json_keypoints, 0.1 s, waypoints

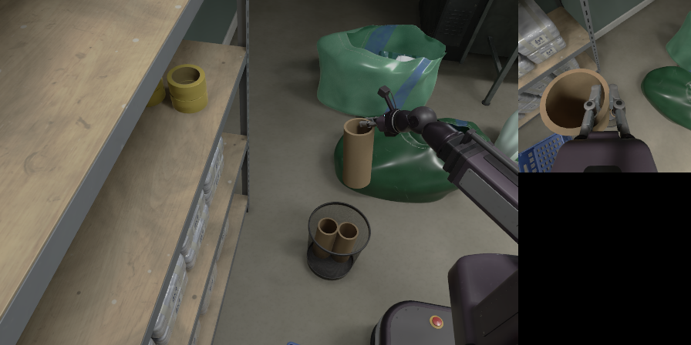R 527 442 886, 48 63 -61, 80 -60 0, 10. Camera -421 604 1743, 62 11 -77, 19 -98 2
{"arm": {"points": [469.2, 365.6, 958.7, 514.7, 450.7, 885.8, 539.0, 432.4, 885.9]}}

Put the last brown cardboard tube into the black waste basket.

{"arm": {"points": [467.9, 364.3, 916.8, 518.2, 447.8, 846.0, 534.1, 435.8, 846.0]}}
